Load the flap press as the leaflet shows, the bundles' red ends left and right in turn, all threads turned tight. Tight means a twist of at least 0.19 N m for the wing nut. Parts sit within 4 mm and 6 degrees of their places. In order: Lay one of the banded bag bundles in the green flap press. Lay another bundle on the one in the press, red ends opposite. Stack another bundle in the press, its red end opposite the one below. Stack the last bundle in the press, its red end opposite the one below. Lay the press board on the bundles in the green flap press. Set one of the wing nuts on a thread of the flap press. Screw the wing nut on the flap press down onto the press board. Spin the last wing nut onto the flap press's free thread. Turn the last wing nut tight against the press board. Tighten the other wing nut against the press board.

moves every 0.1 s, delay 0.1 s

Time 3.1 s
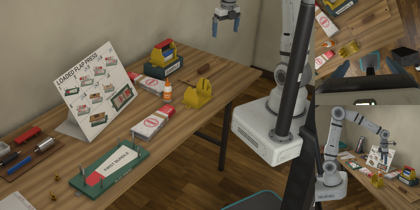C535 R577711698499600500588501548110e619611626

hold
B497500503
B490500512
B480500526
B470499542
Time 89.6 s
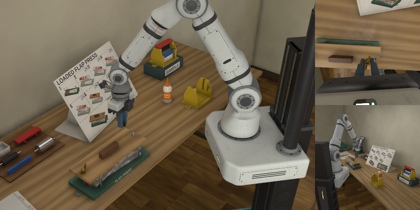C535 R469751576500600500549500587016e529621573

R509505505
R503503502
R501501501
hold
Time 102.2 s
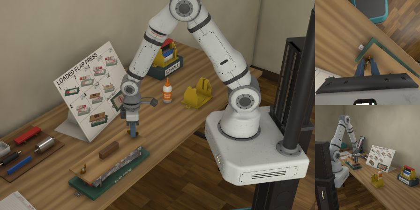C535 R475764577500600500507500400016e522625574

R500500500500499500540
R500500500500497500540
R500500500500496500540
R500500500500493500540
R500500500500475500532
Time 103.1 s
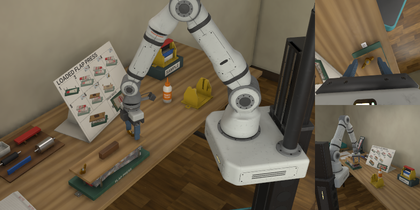C535 R475764577500600500568500427060e521625574

R500500500500441500500
R500500500500442500500
R500500500500442500500
R500500500500441500500
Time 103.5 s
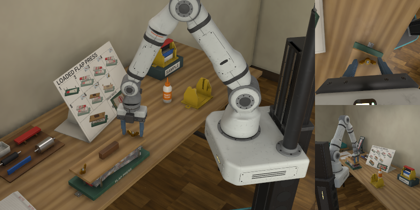C535 R475765577500600500600500492060e521625574

R500500500500441500500
R500500500500442500500
R500499500500442499500
R500499500500441499500
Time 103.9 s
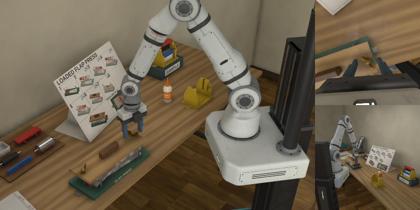C535 R475765577500600500565500576060e521626574

R500500500500441500500
R501500500500442500500
R501500500500442500500
R500500500500441500500
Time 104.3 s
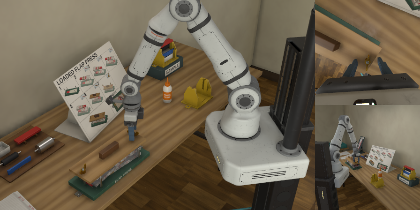C535 R475764577500600500487500599060e522625574

R500500500500441500500
R500500500500442500500
R500500500500442500500
R500500500500442500500
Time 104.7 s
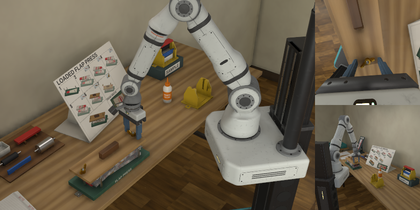C535 R475765577500600500417500556060e521625574

R500499500500441500500
R500499500500441500500
R500500500500442500500
R500500500500442500500
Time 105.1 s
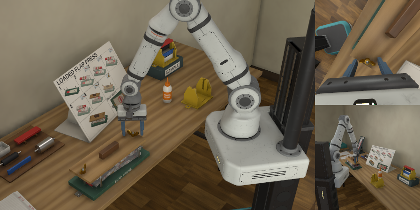C535 R475764577500600500403500476060e521625574

R500500500500441500460
R500500500500441500460
R500500500500445500460
R500500500500465500460
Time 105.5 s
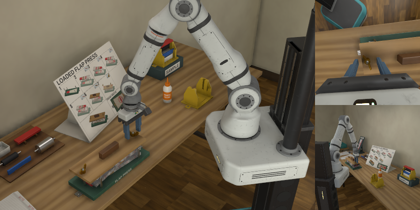C535 R475765577500600500453500412045e521626574

R501499500500486500460
hold
R500500500
hold
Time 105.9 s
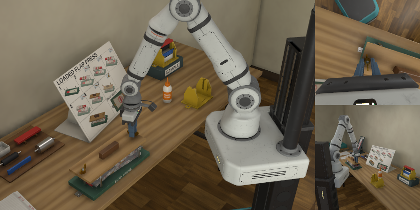C535 R475764577500600500473500404017e522625574

hold
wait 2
R500500500500520500504
R500500500500540500500
R500500500500549500500
